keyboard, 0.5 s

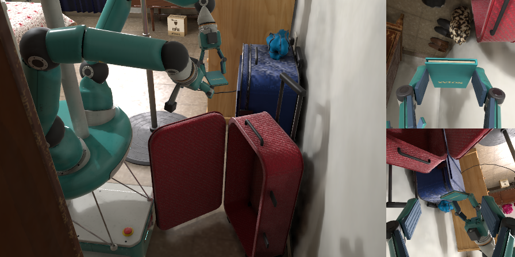R 5 497 888, 23 72 66, -88 -13 45, 80. L 65 549 1102, 12 85 -51, 97 -1 22, 59. Camera 1420, -1 58 81, 100 1 0

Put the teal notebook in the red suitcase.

R> a11 f8 w19 i6 q15 l8 x2 L> a52 r17 s66 e17 x13
